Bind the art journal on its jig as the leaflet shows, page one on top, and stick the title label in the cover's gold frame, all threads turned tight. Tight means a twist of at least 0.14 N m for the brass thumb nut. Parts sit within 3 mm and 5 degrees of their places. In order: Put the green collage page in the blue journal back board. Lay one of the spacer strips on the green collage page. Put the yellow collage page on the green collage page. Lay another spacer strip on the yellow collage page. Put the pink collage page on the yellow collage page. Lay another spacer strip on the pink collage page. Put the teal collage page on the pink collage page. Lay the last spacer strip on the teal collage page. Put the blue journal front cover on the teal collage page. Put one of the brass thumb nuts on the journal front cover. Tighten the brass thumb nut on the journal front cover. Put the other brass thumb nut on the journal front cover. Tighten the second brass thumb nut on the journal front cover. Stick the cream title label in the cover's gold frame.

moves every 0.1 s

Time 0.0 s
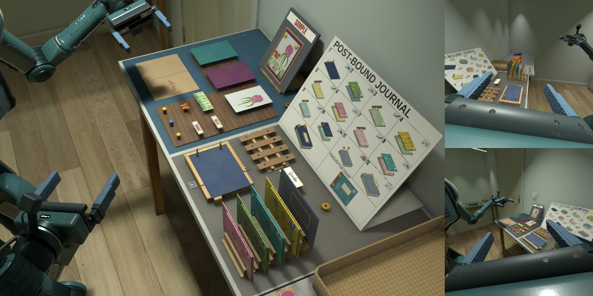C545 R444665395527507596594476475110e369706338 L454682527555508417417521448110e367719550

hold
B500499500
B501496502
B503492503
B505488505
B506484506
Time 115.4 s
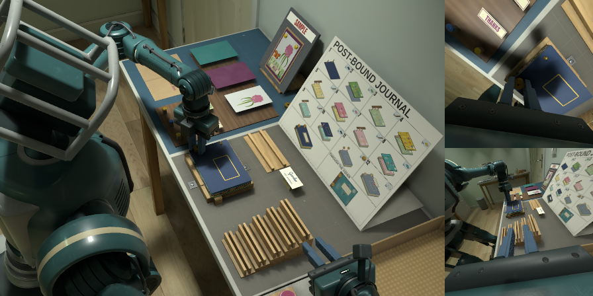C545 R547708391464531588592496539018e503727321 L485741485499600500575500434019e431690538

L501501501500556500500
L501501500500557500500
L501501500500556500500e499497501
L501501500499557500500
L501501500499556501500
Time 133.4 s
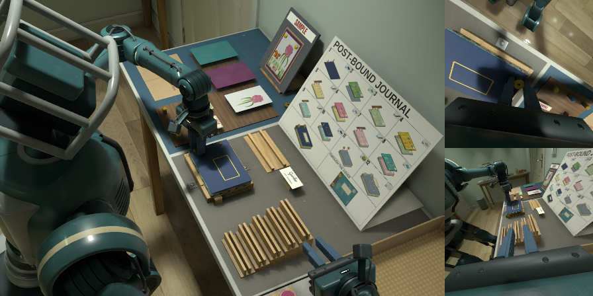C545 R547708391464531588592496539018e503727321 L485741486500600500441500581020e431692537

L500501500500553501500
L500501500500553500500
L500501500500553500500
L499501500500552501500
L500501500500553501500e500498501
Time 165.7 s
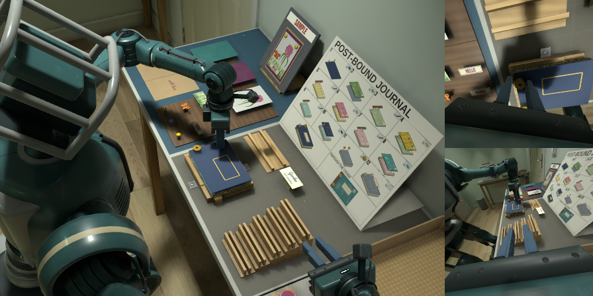C545 R547708391464531588592496539018e503727321 L500741493500600499501499400027e438694534

L500500499500443500500
L500500500500443500500
L500500500500443500500
L500500500500443500500e500500500
L500500500500443500500
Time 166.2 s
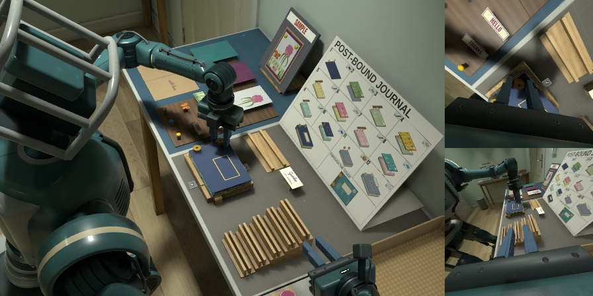C545 R547708391464531588592496539018e503727321 L500741493501600499592499460027e438695534

L500500500500444500500
L500500500500444500500
L500500500500443500500
L500500500500443500500
L500500500500444500500e500501500
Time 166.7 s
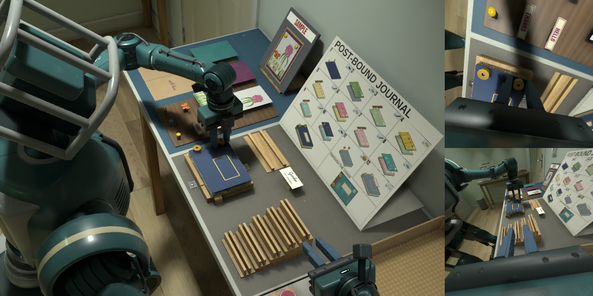C545 R547708391464531588592496539018e503727321 L500741493501600499581500559027e438697534

L500500500500443500500
L500500500500443500500
L500500500500444500500
L500501500500444500500e500501500
L500500500500443500500
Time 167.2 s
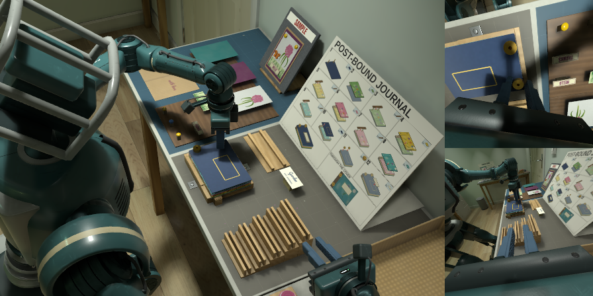C545 R547708391464531588592496539018e503727321 L500741493501600500489500599027e438698534

L500499500500444500500
L500500500499444500500
L500500500500447500500
L500500500500466500500
L500500499500487500500
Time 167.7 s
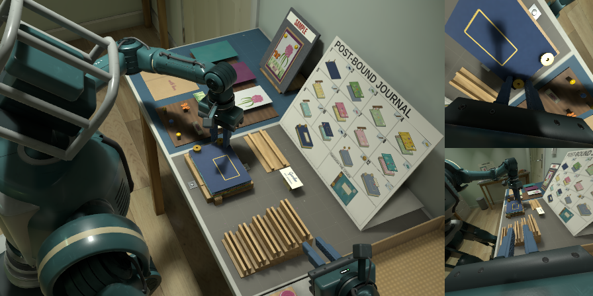C545 R547708391464531588592496539018e503727321 L500741493500600499415501553027e438700533

hold
hold
L500500500500524500473e500495501
L500500500500546500500
L500500500500554500500
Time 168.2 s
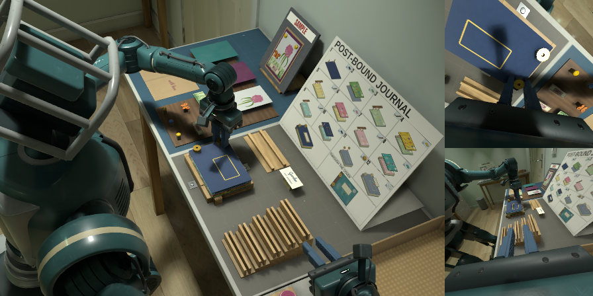C545 R547708391464531588592496539018e503727321 L500741493500600499435501576020e438698533

L499500500500555500500
L499500500500555500500
L499500500500556500500
L499500500500556500500e500494501
L499500500500555500500
